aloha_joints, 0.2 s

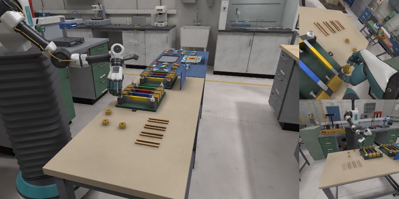R joints 37 1 57 -36 -102 99, 520 -351 934, 0 0 -100, -27 -96 0, 41, tips 14 18 124, 22 74 125, 4 74 125, -12 74 121, -27 76 110. Torso joints 459. Base. Camera 448 -1401 1381, 20 88 -43, 97 -23 -1
[0.639, 0.024, 1.000, -0.620, -1.780, 1.735, 0.43, 0.014, 0.018, 0.124, 0.022, 0.074, 0.125, 0.004, 0.074, 0.125, -0.012, 0.074, 0.121, -0.027, 0.076, 0.110, 0.459, 0.000, 0.000, 0.000]

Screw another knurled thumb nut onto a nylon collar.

[0.643, 0.025, 1.046, -0.626, -1.821, 1.704, 0.42, 0.015, 0.018, 0.124, 0.021, 0.074, 0.125, 0.004, 0.074, 0.125, -0.012, 0.075, 0.121, -0.027, 0.076, 0.110, 0.459, 0.000, 0.000, 0.000]
